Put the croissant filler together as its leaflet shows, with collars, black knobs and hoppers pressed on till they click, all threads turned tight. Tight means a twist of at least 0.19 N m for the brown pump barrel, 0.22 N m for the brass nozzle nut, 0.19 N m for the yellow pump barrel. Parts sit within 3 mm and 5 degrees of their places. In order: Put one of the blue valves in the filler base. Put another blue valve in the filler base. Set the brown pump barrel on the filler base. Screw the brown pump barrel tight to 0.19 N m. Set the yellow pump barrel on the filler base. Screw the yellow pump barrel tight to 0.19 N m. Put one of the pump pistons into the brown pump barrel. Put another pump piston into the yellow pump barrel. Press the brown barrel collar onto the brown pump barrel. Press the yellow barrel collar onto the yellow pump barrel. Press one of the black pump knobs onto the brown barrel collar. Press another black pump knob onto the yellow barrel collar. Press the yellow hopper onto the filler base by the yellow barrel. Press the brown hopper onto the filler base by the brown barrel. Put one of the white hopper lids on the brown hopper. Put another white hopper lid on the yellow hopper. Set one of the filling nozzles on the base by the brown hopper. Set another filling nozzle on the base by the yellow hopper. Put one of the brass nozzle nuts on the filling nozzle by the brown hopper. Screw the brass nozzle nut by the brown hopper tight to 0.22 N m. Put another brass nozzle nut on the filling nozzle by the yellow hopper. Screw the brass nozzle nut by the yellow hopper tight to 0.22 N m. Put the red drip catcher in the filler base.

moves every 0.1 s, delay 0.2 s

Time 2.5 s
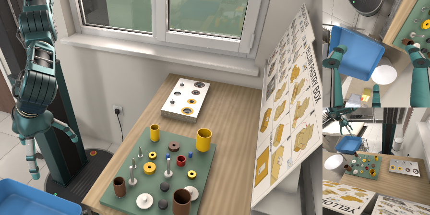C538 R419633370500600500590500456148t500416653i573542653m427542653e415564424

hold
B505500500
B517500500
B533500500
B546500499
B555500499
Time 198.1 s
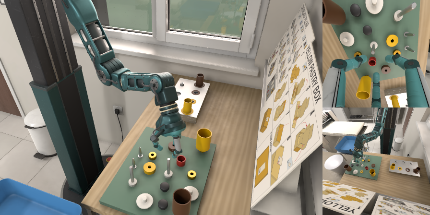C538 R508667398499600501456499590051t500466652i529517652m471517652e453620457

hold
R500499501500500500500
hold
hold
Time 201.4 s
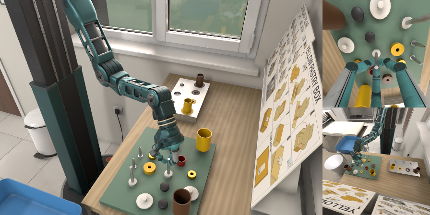C538 R508675396500600500454500589009t500488653i511506654m489506654e452620457

R500494503t500517490i479488485m521488485
R500488507500499500500t500516491m520489487
R499486521500497500500
R497486535500495500500
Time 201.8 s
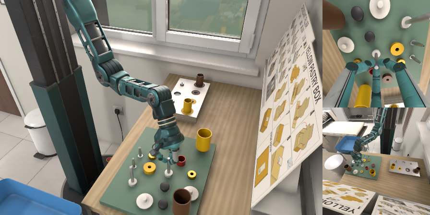C538 R508673397500600500454500589006t500489652i510506652m490506652e452621458

R496487548500494500500
R496488554500493500500
R496490557500492501500
R496491556501492501500
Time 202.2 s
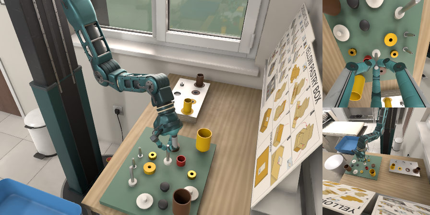C538 R507668409500600500449500586006t500489652i510506652m490506652e448625465

R496492555501493500500
R496492555501493500500
R498492556501492500500
R502491557501492500500
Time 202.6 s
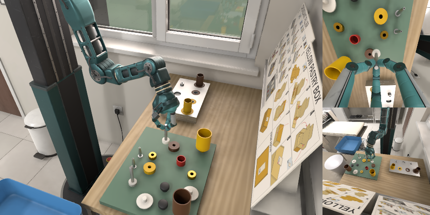C538 R506664433500600499440500580006t500489652i510506652m490506652e440629477

R505492557501492500500
R508492555501492501500
R511492554501492501500
R515491554501492500500
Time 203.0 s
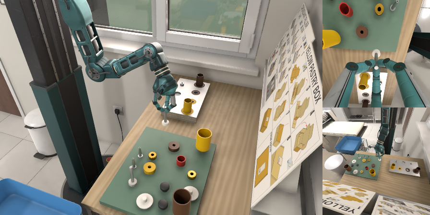C538 R506661459500600500430500571006t500489652i510506652m490506652e436631485

R518491554500493500500
R520492553500493500500
R522492551501493500500
R525492550501492500500
